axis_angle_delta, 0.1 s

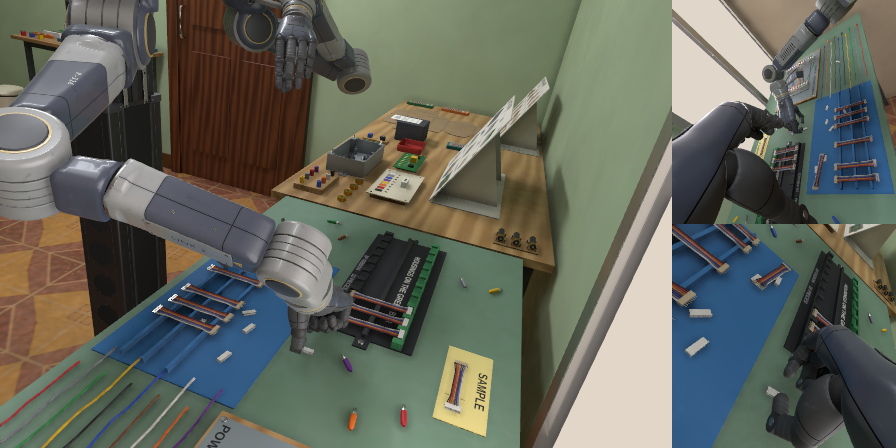R 462 -282 20, 0 2 -100, 2 100 2, 9, tips 17 30 107, 18 64 108, 6 43 74, -10 40 66, -21 40 59. L 249 40 319, 10 -24 -97, -37 89 -26, 96, tips 15 12 123, 21 -106 124, 4 -106 125, -13 -107 122, -28 -104 102. Base. Camera 633 -815 490, -24 87 -44, 94 33 12

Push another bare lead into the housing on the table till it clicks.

right position: -2.9 -0.6 1.9; gripper: 0.9; thumb: 0.0 0.0 0.0; index: 0.0 0.0 0.0; middle: 0.0 0.0 0.0; ring: 0.0 0.0 0.0; little: 0.0 -0.1 0.1
left position: 0.0 0.0 0.0
base: 0.0 0.0 0.0
